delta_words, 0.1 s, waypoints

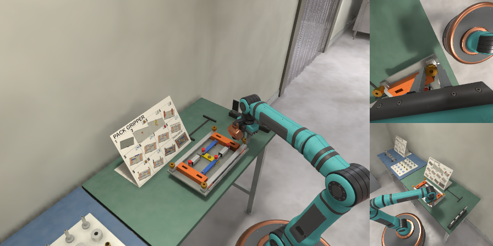R 294 1005 1089, 0 100 0, 58 0 -82, 29. Base. Camera 1130, -1 63 77, 100 2 0

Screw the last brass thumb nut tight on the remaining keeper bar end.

R down 10 tipaway 0 close 13 B499500500
